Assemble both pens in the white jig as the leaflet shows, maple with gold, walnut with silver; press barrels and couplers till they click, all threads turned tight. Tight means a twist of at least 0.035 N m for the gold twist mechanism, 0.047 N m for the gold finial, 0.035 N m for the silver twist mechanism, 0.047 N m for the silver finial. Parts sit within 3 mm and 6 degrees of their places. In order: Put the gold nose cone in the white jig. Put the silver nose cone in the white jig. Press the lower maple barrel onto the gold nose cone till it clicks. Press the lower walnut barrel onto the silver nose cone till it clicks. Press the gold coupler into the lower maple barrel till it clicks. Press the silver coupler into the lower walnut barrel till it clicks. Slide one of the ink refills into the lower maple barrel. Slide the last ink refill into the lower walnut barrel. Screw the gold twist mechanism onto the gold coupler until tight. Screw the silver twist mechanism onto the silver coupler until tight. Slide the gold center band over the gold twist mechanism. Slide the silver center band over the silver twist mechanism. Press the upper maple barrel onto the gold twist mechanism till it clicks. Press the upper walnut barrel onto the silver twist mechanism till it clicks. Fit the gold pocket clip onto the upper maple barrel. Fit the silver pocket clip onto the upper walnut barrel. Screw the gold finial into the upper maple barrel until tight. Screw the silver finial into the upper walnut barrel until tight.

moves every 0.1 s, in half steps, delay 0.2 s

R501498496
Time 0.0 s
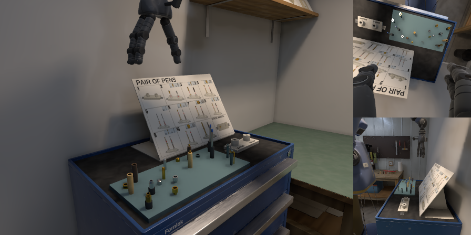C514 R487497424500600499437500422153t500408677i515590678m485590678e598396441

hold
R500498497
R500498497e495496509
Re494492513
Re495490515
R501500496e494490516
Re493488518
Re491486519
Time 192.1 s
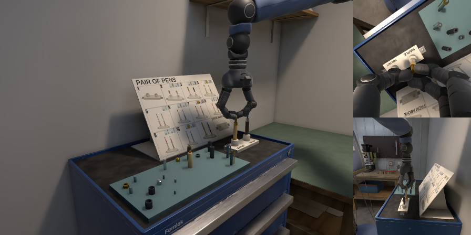C514 R554551450500600500401500488000t500490658i515513660m485502656e654434475

R496498499t500503498i500495498m500499499
Rt500499500i500501500m500501500
R498494499
R500482497t500498500i500502500m500502500
R497466495t500497500i500503500m500503500e505472494
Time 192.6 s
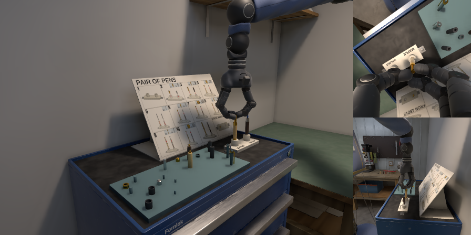C514 R553551450501600500401501488000t500489659i515513660m485503657e653434475

R483460483500494500500t500492500i500508500m500511501e488450490
R465462470500486500500t500492500i500507500m500514502e464458490
R444480454500478500500i500504500m500513503e437476493
R429502444500472500500t500497500e413488494
R426514444500466500500e410496494
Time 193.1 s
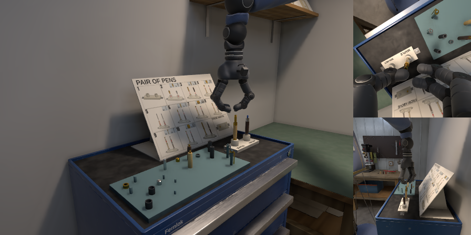C514 R546543444500600500402500478015t500480659i515520660m485515658e645424472

R431520446500464500500m500502501e414502492
R437518448500464500500e421504490
R439518448499464502500e425506489
R441516449500464503500e430506487
R441518449502464501500e428506485
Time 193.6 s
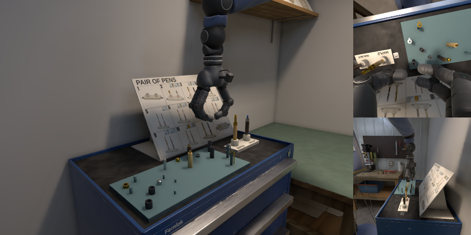C514 R527549430501600500415501447018t500479659i515520660m485519660e620423469

R440520451500464500500e425512483
R437518448499464502500e429522484
R435518447499464502500e428528483
R434522445502466501500e423520476
R429524441502468501500e418516469
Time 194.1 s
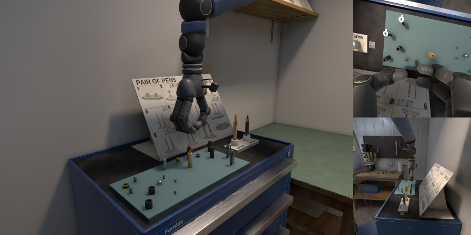C514 R509554417501600500439500421019t500479659i515520660m485519660e597426463

R432524441500472500500e421518466
R441522449499480502500e434518469
R453522460500488503500
R468520473
R482518482
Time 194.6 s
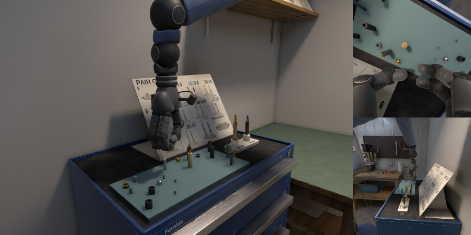C514 R492562403501600500458500409019t500479659i515520660m485519660e576429454

R492510491
hold
R500496497
hold
R500500497
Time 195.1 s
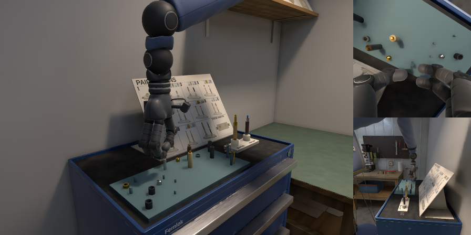C514 R489565401500600500459500409019t500479659i515520660m485519660e573432452

R500512497
R500522497
R501530498
R501534498
R500530497
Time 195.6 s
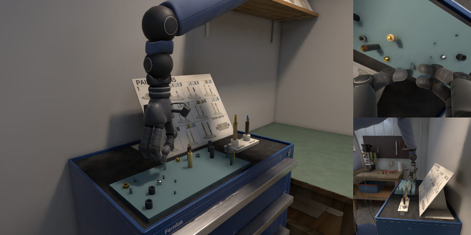C514 R489569401500600500459500409019t500479659i515520660m485519660e572435452

R500518497
R501508496
hold
hold
Rt500505500i500495500m500496500
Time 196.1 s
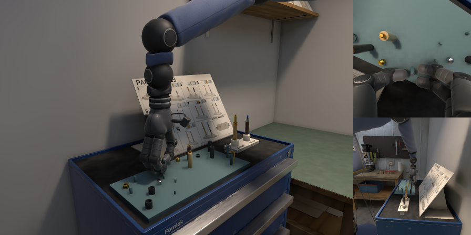C514 R489575401500600500459500409019t500479659i515520660m485519660e571439453

Rm500495500
Rt500505500i500494500
Rt500504500i500494500m500495500
Rt500503500i500494500m500495500
Rt500503500i500494500m500495500
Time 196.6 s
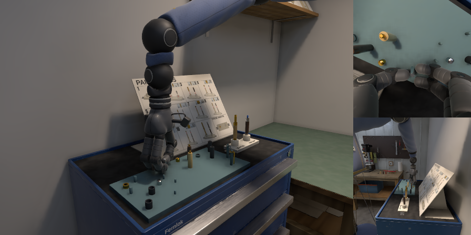C514 R489575401500600500459500409008t500485659i515514661m485514660e571439453

Rt500504500i500494500m500495500
Rt500499499i500499499m500500499
Rt500502498i500497498m500499499
Rt500505496i500494496m500497498
Rt500508495i500493495m500494497
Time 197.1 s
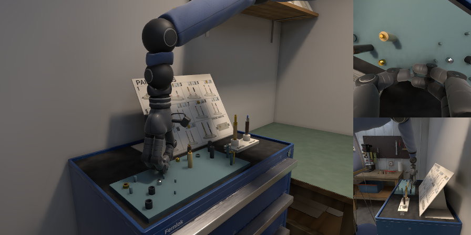C514 R489575401500600500459500409002t500486658i515510661m485510659e571439453

Rt500505497i500495496m500497498
Rt500503498i500495497m500500501
Rt500502499m500502501
hold
R500494497t500503499
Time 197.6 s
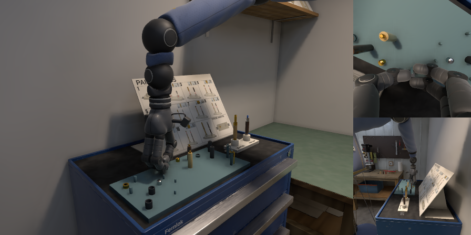C514 R489575401500600500459500409000t500488658i515511660m485507658e571439453

R500482497500498500500e500488497
R501466498500496500500
R507450501500492500500
R513440506500488500500
R528438519500482500500
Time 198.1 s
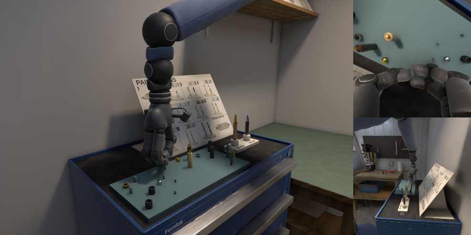C514 R490568401500600500462500408000t500488658i515511661m485507658e573434453

R546438532501476498500e557452520
R563446544500472497500i500493497m500499500e571454524
R570454547500468497500t500504498e580466530
R573464550500466500500t500505498i500492496m500498499e584472528
R569468549500466500500t500506497i500491495m500497499
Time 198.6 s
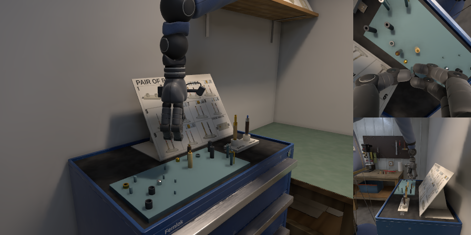C514 R504553411500600500485500401000t500488658i515511661m485507658e591422459

R566470546500466497500
R566472543500466497500t500507496i500490494m500497499
R564472542501466498500
R566474543501466498500t500508496i500489494m500498499e578484514
R566472543501466498500e577484511
